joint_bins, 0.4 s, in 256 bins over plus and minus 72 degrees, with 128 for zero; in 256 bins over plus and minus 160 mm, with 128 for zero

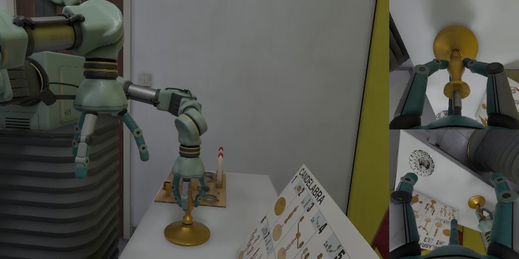R joints 101 72 -79 132 -119 130 106, 329 -329 309, 0 0 -100, 0 100 0, 142, tips 0 -82 147, 71 41 147, -71 41 147. L joints 80 7 -95 89 -131 101 80, 463 -41 98, -1 0 -100, 88 47 -1, 26, tips 0 27 146, 16 -11 146, -14 -10 146. Torso joints 364. Base. Camera 551 -845 464, -9 98 -17, 99 10 4

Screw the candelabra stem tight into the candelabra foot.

128 128 128 128 128 128 128 255 128 128 128 128 128 128 128 128 128 135 127 118 129 139 116 50 21 128 128 128 128 129 128 128 129 128 128 128 128 128
